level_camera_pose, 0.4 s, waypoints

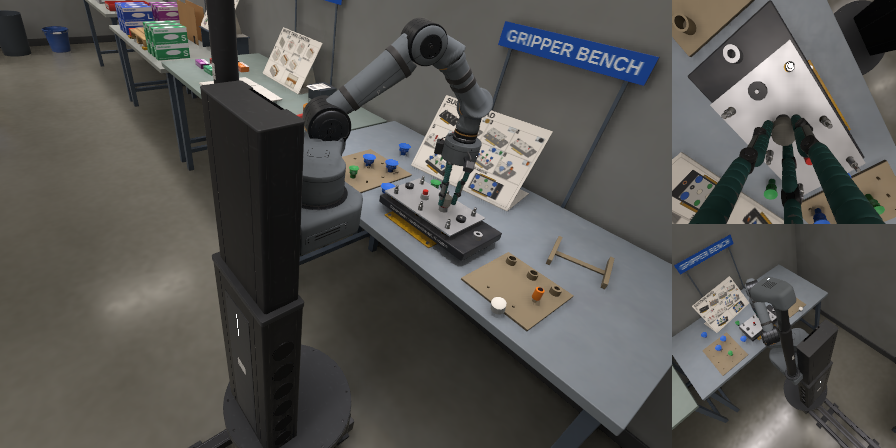R 393 636 1033, -1 100 0, -72 0 -69, 34. Base. Camera 748, 5 59 80, 100 -8 0
R598659508499600500428500431034 B500500500

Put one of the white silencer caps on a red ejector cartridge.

R598662508500600500420500440028 B501500500
